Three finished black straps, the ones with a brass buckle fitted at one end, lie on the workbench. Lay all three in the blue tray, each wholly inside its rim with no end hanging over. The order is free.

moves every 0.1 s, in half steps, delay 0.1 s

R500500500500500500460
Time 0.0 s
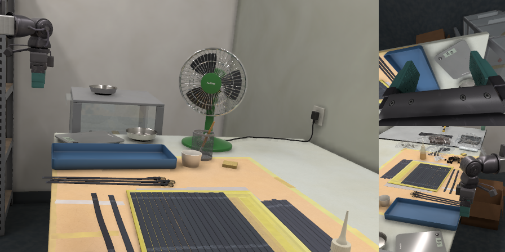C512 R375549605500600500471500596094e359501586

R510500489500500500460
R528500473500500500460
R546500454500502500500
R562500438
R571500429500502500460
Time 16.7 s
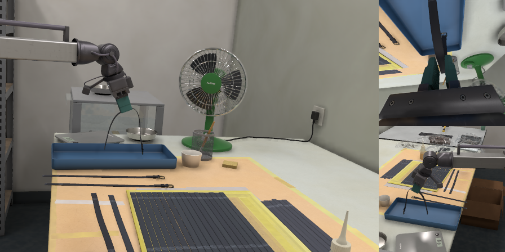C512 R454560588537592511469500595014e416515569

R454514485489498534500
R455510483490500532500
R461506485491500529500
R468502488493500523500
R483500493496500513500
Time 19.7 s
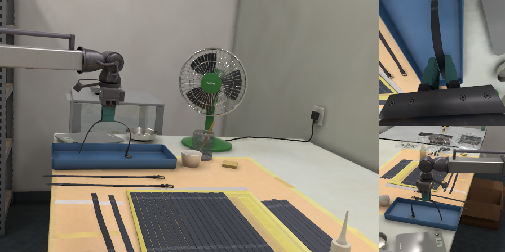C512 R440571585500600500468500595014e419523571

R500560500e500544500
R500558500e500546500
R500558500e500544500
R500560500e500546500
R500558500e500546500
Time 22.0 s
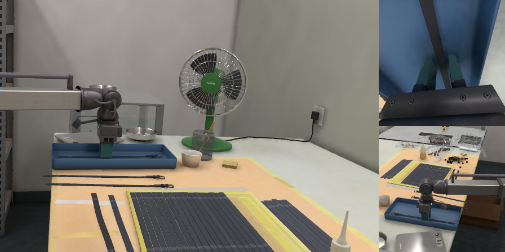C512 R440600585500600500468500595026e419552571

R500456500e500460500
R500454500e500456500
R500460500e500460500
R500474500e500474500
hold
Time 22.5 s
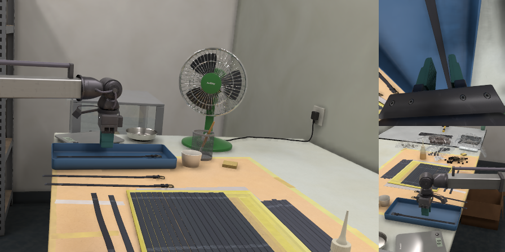C512 R440591585500600500468500595026e419542571

hold
hold
R500500479500502500500
R504500455
R506500428500504500500
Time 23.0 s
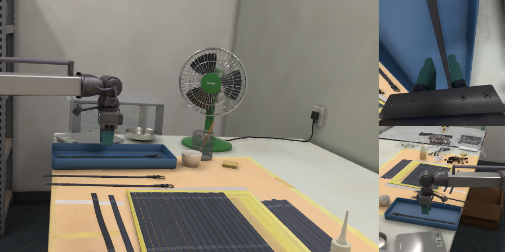C512 R440590583500600500469500595026e419541570

R509500415500506500500
R509500406500506500500
R510500404500506500500
R509500406500506500500
R509500408500506500500
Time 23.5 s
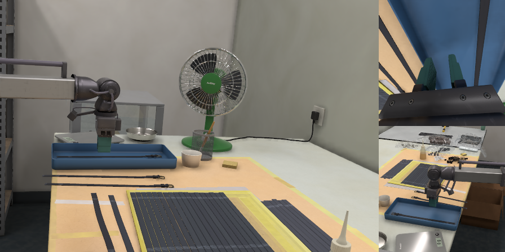C512 R442590564500600500472500596026e420541549

R508500416498506499500
R508500425
R507500446500502500500
R504500461500502500500
R502500480
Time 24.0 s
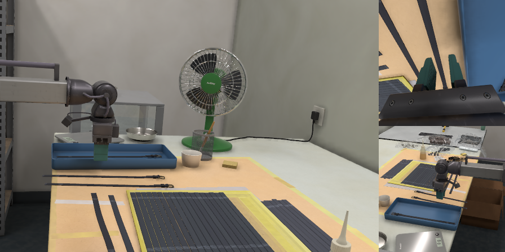C512 R444590540500600500477500597026e421541531

hold
hold
hold
hold
R500506500
R500518500e502518501
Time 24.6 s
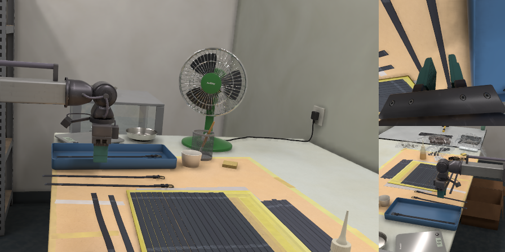C512 R445590538500600500477500597026e421541529

R500534500e502534501
R500546500e502542501
R500546500e502546501
R500536500e502536501
hold
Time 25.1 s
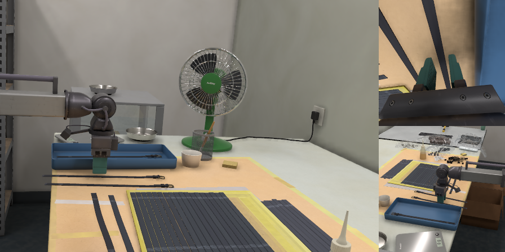C512 R445599538500600500477500597026e421549529

hold
R500498500
hold
hold
R500504500
R500510500
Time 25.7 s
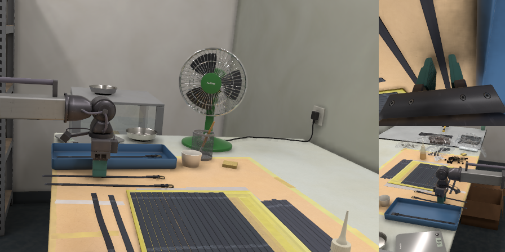C512 R445600538500600500477500597026e421552529

R500514500
R500510500
hold
hold
R500500500500500500497
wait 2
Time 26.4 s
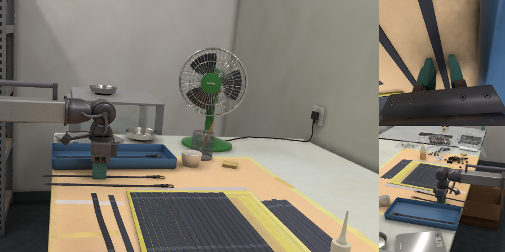C512 R445602538500600500477500597026e421554529

R500500500500500500496
hold
R500500500500500500497
hold
R500500500500500500497
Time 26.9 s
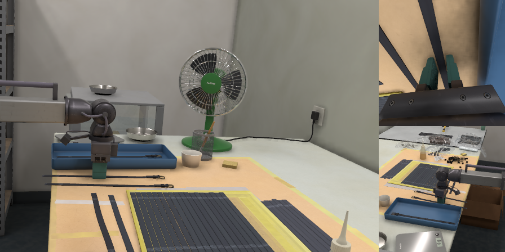C512 R445602538500600500477500597019e421554529

hold
R500500500500500500497
hold
hold
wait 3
R500492500e500492500
